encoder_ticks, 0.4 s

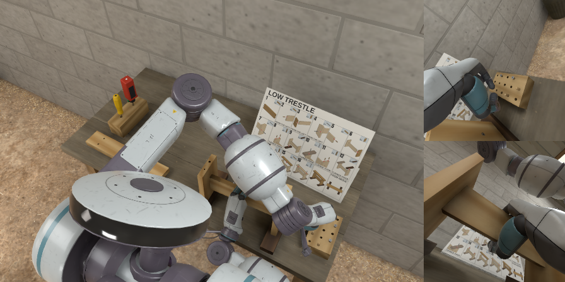R joints 55 35 -80 123 95 82 -88, 584 -1 101, 98 0 -18, 18 -1 98, 24, tips 21 29 149, 30 80 151, 6 66 151. L joints 129 1 -111 115 45 -76 86, 563 -253 99, 22 16 -96, -80 59 -8, 3, tips 24 -41 133, 27 -75 135, 8 -54 93. Torso joints 408. Base. Camera -73 -300 1222, 53 36 -77, 51 -86 -4
2679,2445,1137,3447,3124,2980,1045,24,21,29,149,30,80,151,6,66,151,3520,2063,789,3358,2559,1187,3026,3,24,-41,133,27,-75,135,8,-54,93,408,0,0,2048

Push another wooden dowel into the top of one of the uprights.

2681,2448,1137,3449,3126,2976,1039,9,24,72,135,30,66,148,7,58,148,3506,2059,773,3353,2534,1192,3039,3,24,-41,133,26,-75,136,8,-54,93,407,0,0,2048
